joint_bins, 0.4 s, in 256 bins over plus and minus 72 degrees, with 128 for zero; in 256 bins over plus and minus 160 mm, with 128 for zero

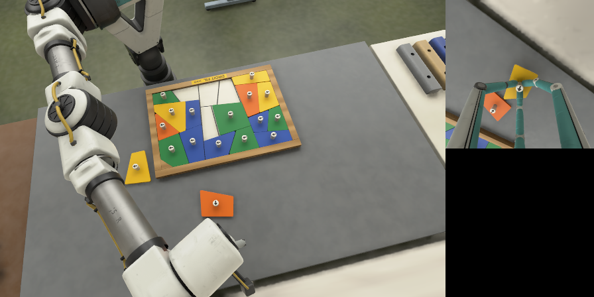R joints 104 13 -79 19 -100 98 -65, 800 -185 59, 0 0 -100, -32 -95 0, 10, tips 0 -12 199, 10 6 199, -10 6 199. Torso joints 231. Base. Camera 807 -151 700, -33 19 -92, 58 82 -4

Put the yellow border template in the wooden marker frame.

125 148 130 179 134 134 142 0 128 129 128 128 128 128 129 128 128 128 128 128 128
